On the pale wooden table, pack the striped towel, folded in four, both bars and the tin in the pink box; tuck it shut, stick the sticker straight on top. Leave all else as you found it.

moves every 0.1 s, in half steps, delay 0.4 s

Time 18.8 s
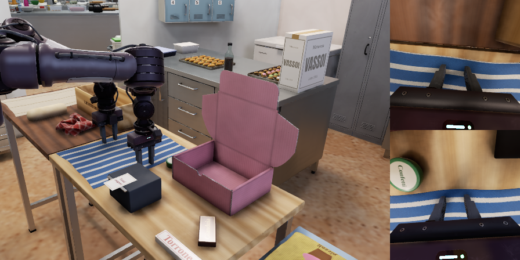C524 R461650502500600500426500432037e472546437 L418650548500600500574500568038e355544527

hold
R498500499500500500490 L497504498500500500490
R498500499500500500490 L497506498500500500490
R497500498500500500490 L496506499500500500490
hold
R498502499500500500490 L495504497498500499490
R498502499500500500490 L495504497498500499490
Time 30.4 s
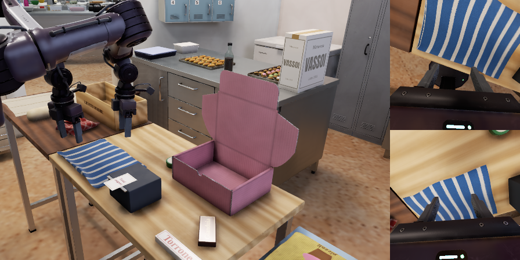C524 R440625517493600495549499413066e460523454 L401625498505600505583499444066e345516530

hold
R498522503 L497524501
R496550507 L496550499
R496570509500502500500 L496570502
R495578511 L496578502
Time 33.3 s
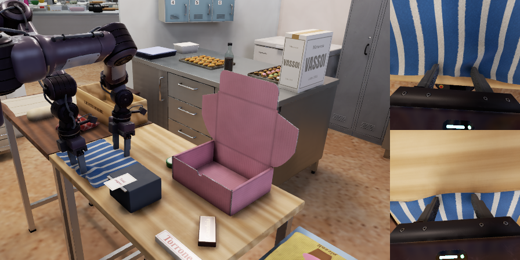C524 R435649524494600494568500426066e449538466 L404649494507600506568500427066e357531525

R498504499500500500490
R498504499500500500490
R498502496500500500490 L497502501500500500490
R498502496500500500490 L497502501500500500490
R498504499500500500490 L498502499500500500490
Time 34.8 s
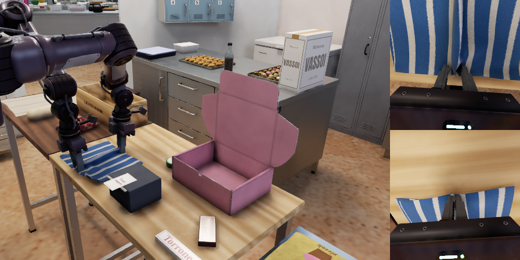C524 R435649524494600494568500426004e449538466 L405649494507600506568500427020e357531525

L497504498500500500500
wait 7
L497502498
hold
L497504498500500500495
hold
hold
hold
hold
hold
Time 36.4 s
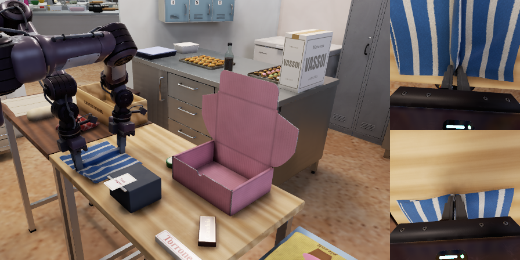C524 R435649524494600494568500426004e449538466 L405649494507600506568500427008e357531525

hold
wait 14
R498482496 L498484499
R496458495 L500460500
R497428498 L500430500
R497406498 L497408498
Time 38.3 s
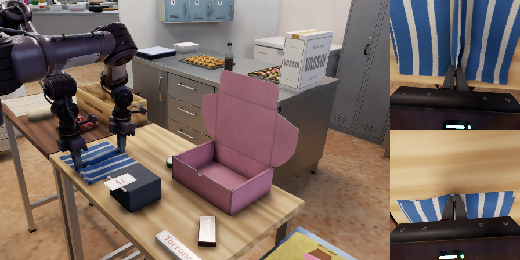C524 R435649524494600494568500426004e449538466 L405649494507600506568500427004e357531525

R498396496500502500500 L497398498500502500500
R499398494500506500500 L495398504500506500500e467432499
R503404492498516499500 L488402514499516502500
R507410490497528501500 L484408523499528502500
R509420487499538502500 L478422533500538500500
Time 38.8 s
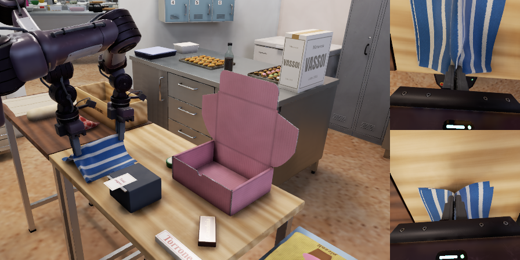C524 R435632524494600495567500426004e452529463 L405633494507600505568499426004e353522526

R510430485500544500500e513472473 L476432539500544500500
R508434481500546500500e509466472 L478434540500546500500
R504434479500546500500e503460473 L481434540500546500500
R502434479500546500500e497454472 L484436542500546500500
R500438478500546500500e496458473 L486438543502546501500
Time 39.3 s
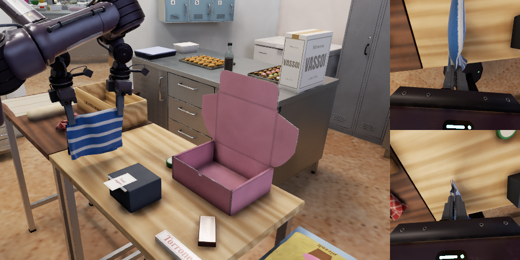C524 R437608522492600496547500412004e456517455 L401608501508600503548499412004e339504528

R497446479498546499500e495464475 L490446544502546501500
R496456478499546502500e498474477 L493456546500546500500
R493472478499546502500 L494474544500546500500
R488486478500546500500e507494483 L499488545500546500500
R486496478500546500500e504492486 L503496543500546500500
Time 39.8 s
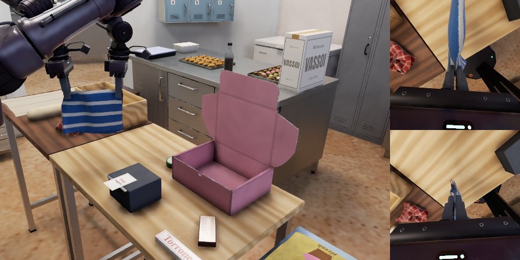C524 R438590517492600500504501400004e458505445 L397590513509600500505500400004e322494526

R484500480500544500500e505498489 L504498541500546500500
R482500481500542500500 L505498539500544500500
R481498482500538500500 L505498532501538498500
R488498489499522502500 L502500518501522498500
L499500504500508500500
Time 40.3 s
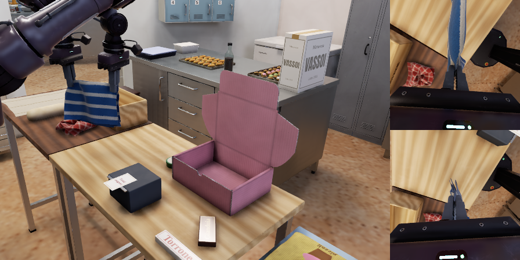C524 R435585511493600503461500408003e460500438 L397585525508600496462499407004e318490524

R498500499500502500500
hold
R498498496
hold
hold
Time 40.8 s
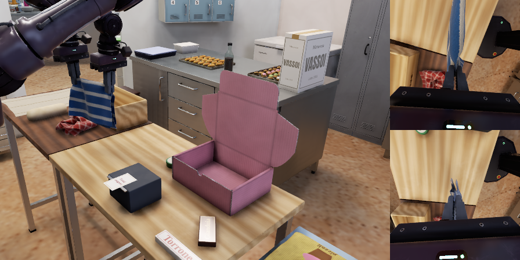C524 R433585509493600505442500419003e462501436 L398585532507600494442499418004e320490523

hold
L498500496
R497498498
hold
hold
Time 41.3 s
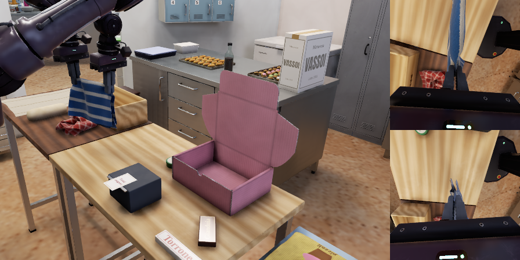C524 R433585508493600505441500419003e462502435 L398585531507600494442499418004e320490523

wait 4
B501498499
B502491496
B505482492
B507473488
B509464484
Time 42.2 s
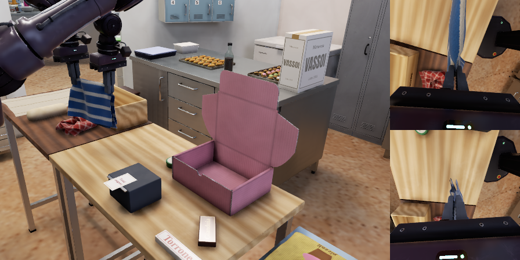C524 R432585508493600505441500419003e462501435 L398585531507600494442499418004e320490523

B511457481
B512451478
B513446476
B514443475
B514441474
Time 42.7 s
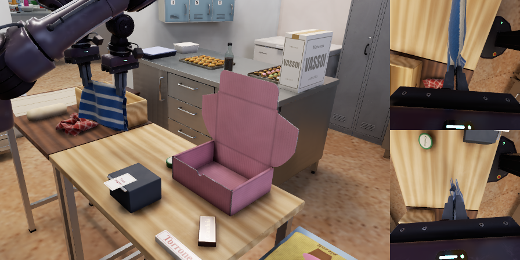C524 R446585502494600505439500421003e474502427 L412586526507600493439499420004e336490520

B514441473
B514442474
B514445475
L496498499 B513448477
B511454480
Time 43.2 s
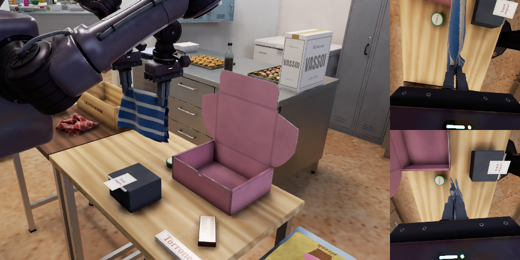C524 R482585481494600506431500427003e502501405 L451586508506600493432499426004e373490510

B509461483
B508470486
B506478490
B503487494
hold
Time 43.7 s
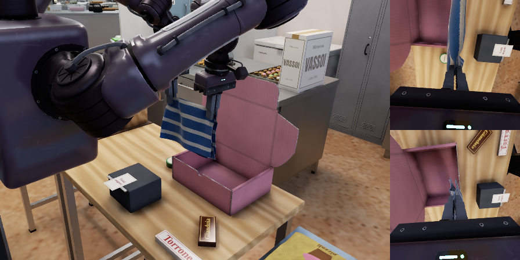C524 R517585457494600506425500434003e529501379 L488586487505600493426499433004e410490496

hold
B500500500
hold
hold
hold
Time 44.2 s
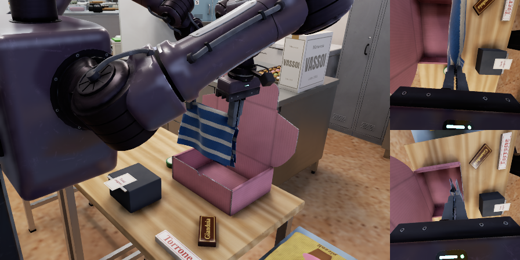C524 R528585448494600507423500436003e537501370 L500585479505600492424499436004e422490491

hold
hold
hold
hold
hold
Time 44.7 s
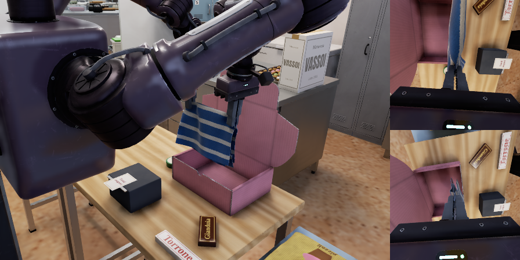C524 R528585448494600506423500436003e537501370 L500585479505600492424499436004e423490491

hold
hold
hold
hold
hold
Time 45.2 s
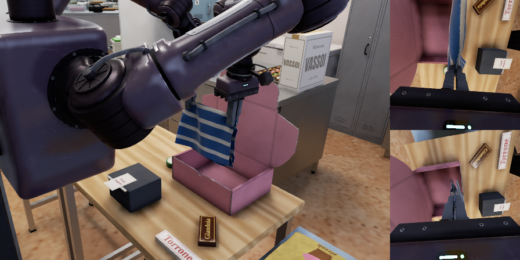C524 R527585448495600506423500436003e537501370 L499585479505600492424499436004e423490491

hold
hold
R516504516509500489500 L516504516509500489500
R537510532519500479500 L535508531519500479500
R545512537523498477500 L540512537524498475500e506514509
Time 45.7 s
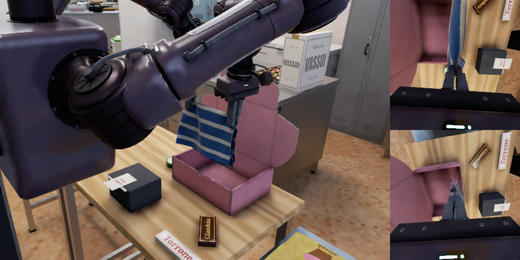C524 R527585448495600506423500436003e537501370 L500585479505600492424499436004e423490491

R545512540524498475500 L542512538524498475500e508522517
R544514539525498473500 L544510539522498474500
R541516539525498473500 L543514541525498473500
R540522537524500475500 L539522538525500473500
R540530537524500475500e507520512 L539530536525500473500e519534515
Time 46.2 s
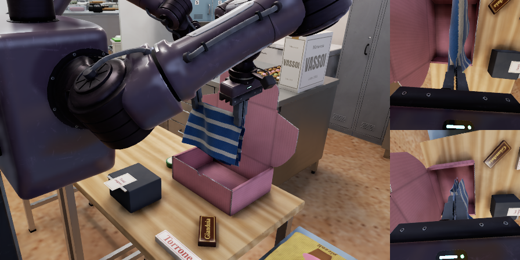C524 R534587454506598518424516437003e538503369 L506587484517598504425516436004e423491492

R537546534522500474500 L537546532522500474500e522556529
R530560530521500476500 L530560530520500477500e523574537
R517568518516500484500 L518566519516500484500e519580537
R502570501508500491500 L502570504508500491500e517570526
R484566484499500502500e512544511 L483566486500500500500
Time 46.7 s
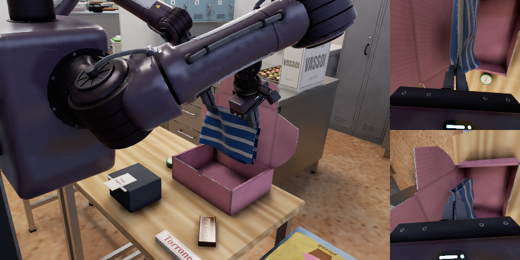C524 R546593465529587539433547443003e540507369 L518593495540588525433547442004e426497495

R468562472491500511500e514548500 L468562472491500511500
R464558464484500516500e511542502 L464558464483500518500
R462558463481500521500e505530511 L461558462478500522500
R460558466479500524500e502524516 L461558464477500523500e510536507
R460558466476500525500e498524521 L460558466476500525500e507550512
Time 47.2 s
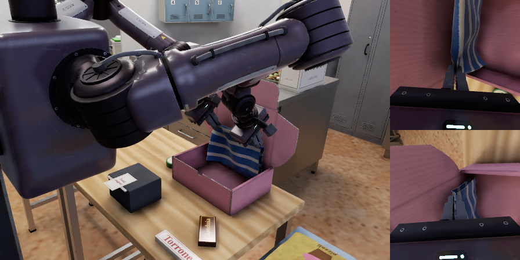C524 R550611468538580547439560449003e543517373 L522612499549580534439560448004e431514502

R461556464476500525500e499524523 L460558466476500525500e507550507
R461556464476500525500 L461556464476500525500
R461554464476500525500 L462554463476500525500
R464552464476500525500 L463552466479500524500
R468544469481500521500 L467544471481500521500
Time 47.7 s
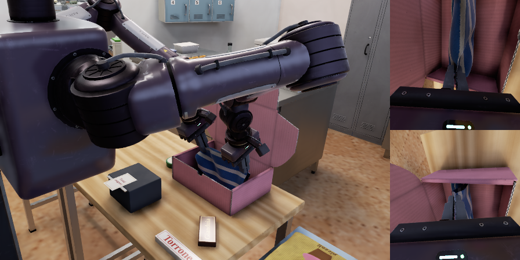C524 R540628459521593531429536440003e545525376 L512628489531593517430535438004e433523504

R474534478484500516515 L475534476484500516514
R484518487491500511500 L484518487491500511500
hold
L497498498
hold
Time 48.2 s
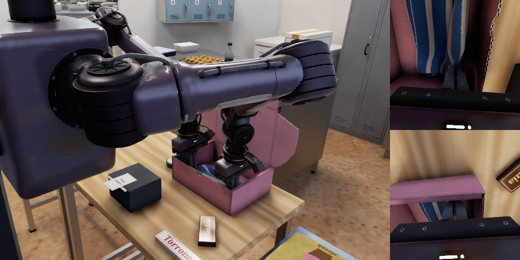C524 R530643450499599510424506435003e544533381 L502643480509600497425505434004e436532504

hold
hold
hold
hold
hold
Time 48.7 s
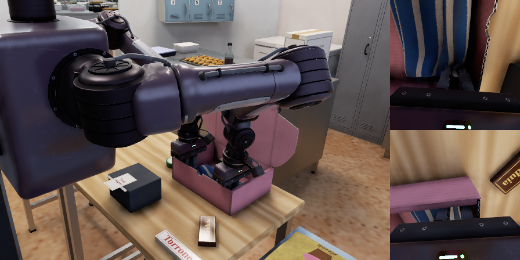C524 R529645448494600506424500435018e544535382 L500645478505600493425499434018e438534503

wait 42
R497474498 L498474499
R497448498e500468493 L498444499
R499426497 L498420499
R498412496 L496408499500498500506
R491406492498500499500 L490404508500490500500
R482412481497498498508 L483412518500478500518
R463440458493498493500e492456487 L476444532499460497500
